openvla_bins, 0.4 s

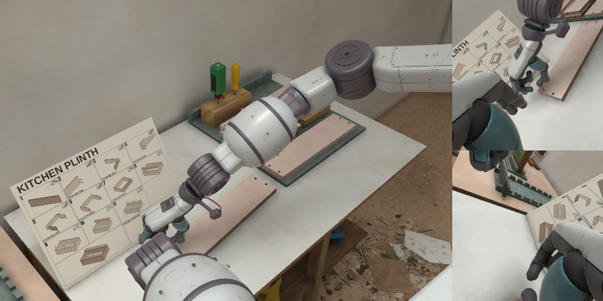R -167 253 1316, -7 76 64, -97 9 -22, 4, tips 24 40 133, 27 76 135, 8 54 88. L -135 293 1077, 0 78 63, 30 60 -74, 119, tips 22 14 152, 30 -130 154, 6 -130 154. Base. Camera 1078, 0 -77 -63

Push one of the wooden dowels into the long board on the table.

126 139 137 128 128 128 10 128 128 128 128 128 128 128 128 129 128 128 128 128 128 128 255 128 128 128 128 128 128 128 128 128 128 128 128
